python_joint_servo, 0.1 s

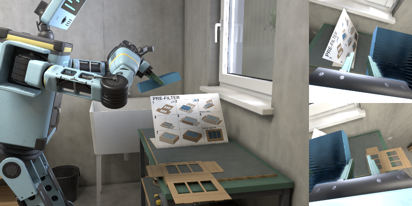R joints 87 24 -59 113 35 -105 -115, 544 -95 1155, 74 -1 -67, 0 -100 1, 38. L joints 93 26 -66 114 -141 101 71, 543 92 1152, 75 0 -67, 0 -100 0, 38. Torso joints 490. Base. Camera 309 -1390 1294, 16 97 -17, 99 -16 -1
right.servo_j([1.524, 0.414, -1.035, 1.979, 0.609, -1.825, -2.001])
right.gripper.move(0.038)
left.servo_j([1.616, 0.459, -1.158, 1.990, -2.468, 1.755, 1.240])
left.gripper.move(0.038)
torso.move(0.490)
base.move(0.000, 0.000, 0.000)

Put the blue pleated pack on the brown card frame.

right.servo_j([1.524, 0.406, -1.036, 1.980, 0.608, -1.825, -1.995])
right.gripper.move(0.040)
left.servo_j([1.616, 0.454, -1.157, 1.995, -2.465, 1.750, 1.240])
left.gripper.move(0.040)
base.move(0.001, -0.009, 0.000)
